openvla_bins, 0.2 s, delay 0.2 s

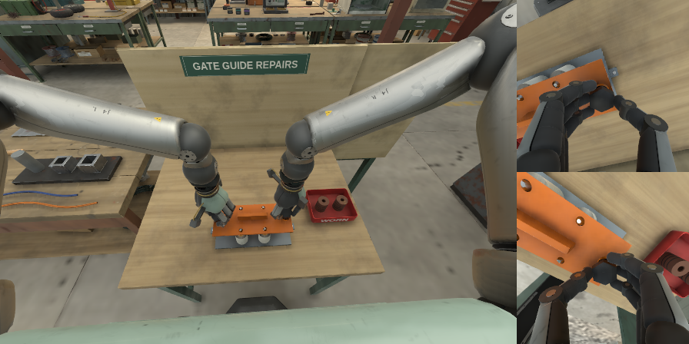R 88 129 612, -1 64 77, 76 -50 42, 31, tips 0 -23 145, 23 15 145, 0 26 147, -23 17 146. L -134 139 604, -1 64 77, -93 -29 22, 32, tips 0 24 144, 23 -18 145, 0 -26 147, -23 -19 145. Base. Camera 1520, 0 -64 -77

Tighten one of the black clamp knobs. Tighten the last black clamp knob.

128 127 129 128 183 193 34 128 128 128 128 128 128 128 128 128 128 128 128 129 128 128 126 185 197 35 128 128 128 128 128 128 128 128 128 128 128 128 128 128 128
